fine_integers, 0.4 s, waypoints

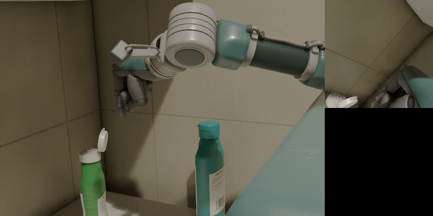R 491 -408 247, 37 -17 -91, 83 -39 41, 0, tips 21 44 80, 17 47 124, 6 44 74, -10 40 66, -22 38 60. Camera 79 194 419, 47 -85 -23, -88 -47 -5
49131,-40818,24723,23399,14889,3186,0,2120,4390,8043,1740,4653,12410,594,4365,7441,-982,4021,6650,-2229,3843,6017

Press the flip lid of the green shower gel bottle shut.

49410,-40483,24720,23299,14888,3303,0,2119,4416,8048,1691,4764,12483,588,4354,7486,-984,4020,6640,-2227,3844,6008
